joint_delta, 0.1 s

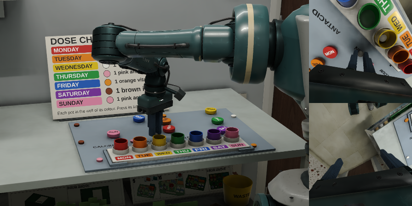R joints 95 40 -84 114 -83 96 -105, 396 -129 239, 0 0 -100, 0 100 0, 110. L joints 68 85 -92 106 -99 67 -105, 354 445 43, 0 -1 -100, -79 62 -1, 17. Torso joints 413. Base. Camera -1117 333 641, 94 7 -32, 8 -100 1

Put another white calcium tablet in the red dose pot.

L508586517539527519447498
